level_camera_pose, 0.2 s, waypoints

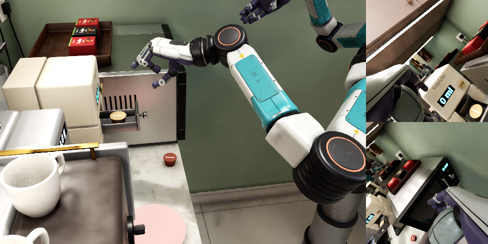R 253 320 1143, -54 35 -77, -68 36 64, 93, tips 15 -10 122, 21 103 119, 4 105 123, -13 105 119, -28 101 98. L -86 354 729, -62 78 3, 75 61 -26, 30, tips 15 -14 122, 15 -81 123, 6 -37 87, -9 -31 78, -19 -32 71. Camera 749, 1 56 83, 100 -1 0
R563580536446535423432536564093t500500500i500500500m500500500r500500500l500500500 L478588432438578503575561474030t500500500i500500500m500500500r500500500l500500500

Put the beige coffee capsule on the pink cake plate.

L473595437445584498578550463031m500500499
